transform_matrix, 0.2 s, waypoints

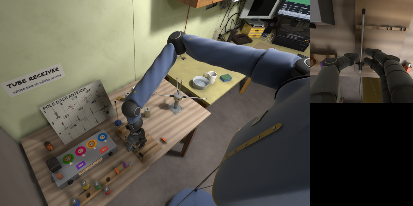R 600 56 874, 0 0 -100, -23 -97 0, 13, tips 0 -18 176, 15 17 178, -15 17 178. Base. Camera 269 427 1837, 35 -57 -74, -81 -58 6
matrix: 0.974 -0.226 0.003 0.600 -0.226 -0.974 -0.001 0.056 0.003 0.000 -1.000 0.874; gripper: 0.013; thumb: 0.000 -0.018 0.176; index: 0.015 0.017 0.178; middle: -0.015 0.017 0.178
base: 0.000 0.000 0.000

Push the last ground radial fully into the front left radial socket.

matrix: 0.975 -0.223 0.008 0.600 -0.223 -0.975 0.003 0.056 0.007 -0.004 -1.000 0.856; middle: -0.015 0.016 0.178
base: 0.000 0.000 -0.001
